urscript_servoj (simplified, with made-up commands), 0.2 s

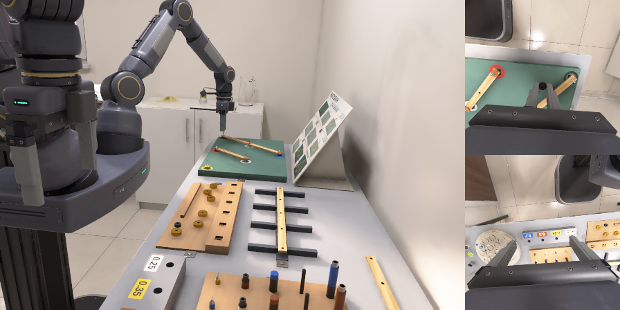R joints 16 -10 -15 113 -21 67 -25, 268 -420 255, 0 0 -100, 0 100 0, 110. L joints 44 28 -13 89 -7 48 -49, 322 584 89, 0 0 -100, -2 100 0, 15. Torso joints 530. Base. Camera 538 -801 430, -12 94 -31, 99 13 4
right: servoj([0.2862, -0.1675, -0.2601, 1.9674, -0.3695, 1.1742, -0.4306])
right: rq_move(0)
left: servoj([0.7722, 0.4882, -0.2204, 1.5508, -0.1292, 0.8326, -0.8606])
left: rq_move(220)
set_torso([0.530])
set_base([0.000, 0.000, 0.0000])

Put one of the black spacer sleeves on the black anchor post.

right: servoj([0.2860, -0.1675, -0.2594, 1.9676, -0.3705, 1.1741, -0.4294])
left: servoj([0.8638, 0.5773, -0.2034, 1.3596, -0.0888, 0.9146, -0.9553])
left: rq_move(255)
set_base([0.000, 0.000, 0.0002])
